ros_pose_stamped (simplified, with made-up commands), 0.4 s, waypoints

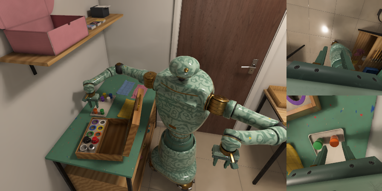R 373 -619 862, -1 0 -100, 50 -86 -1, 45. L 344 369 947, 0 0 -100, 37 -93 0, 41. Base. Camera 944 355 1750, -63 -50 -60, -61 79 -2
right_pose: {position: {x: 0.3726, y: -0.6186, z: 0.8617}, orientation: {x: -0.965, y: -0.262, z: 0.006, w: 0.001}}
right_gripper: {position: 0.0450}
left_pose: {position: {x: 0.3437, y: 0.3695, z: 0.9474}, orientation: {x: 0.983, y: 0.186, z: -0.001, w: 0.002}}
left_gripper: {position: 0.0414}
base: {forward: 0.0000, left: 0.0000, turn_left: 0.000}

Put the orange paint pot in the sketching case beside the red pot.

right_pose: {position: {x: 0.3708, y: -0.6193, z: 0.8260}, orientation: {x: -0.965, y: -0.262, z: 0.006, w: 0.001}}
left_pose: {position: {x: 0.3439, y: 0.3694, z: 0.9474}, orientation: {x: 0.983, y: 0.186, z: -0.001, w: 0.002}}
